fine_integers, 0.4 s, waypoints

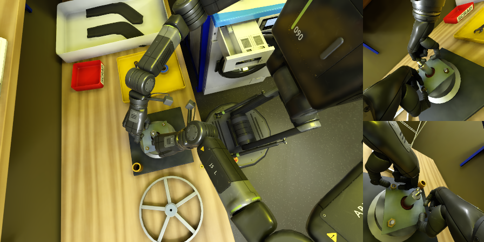R 553 20 74, 4 6 -100, 58 81 8, 9, tips 18 29 106, 18 64 108, 6 43 74, -10 41 66, -21 39 59. L 475 90 73, 8 -1 -100, -99 15 -8, 8, tips 18 -31 106, 18 -63 108, 7 -43 75, -10 -40 67, -21 -39 60. Base. Camera 411 222 710, -2 -31 -95, -97 23 -6
55279,2025,7419,9526,29715,1146,907,1836,2939,10643,1762,6359,10790,639,4333,7445,-965,4058,6569,-2144,3910,5947,47454,8996,7270,-20101,23415,-957,766,1780,-3065,10602,1792,-6327,10769,651,-4335,7471,-986,-4011,6656,-2081,-3923,5968,0,0,0

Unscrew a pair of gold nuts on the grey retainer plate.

54894,-538,7298,9534,29670,1151,695,1644,3136,10651,1758,6308,10771,648,4340,7420,-965,4059,6575,-2131,3911,5954,47644,8898,7163,-20101,23425,-945,704,1748,-3149,10580,1719,-6319,10756,648,-4336,7490,-994,-4024,6610,-2085,-3907,5924,-37,24,-3
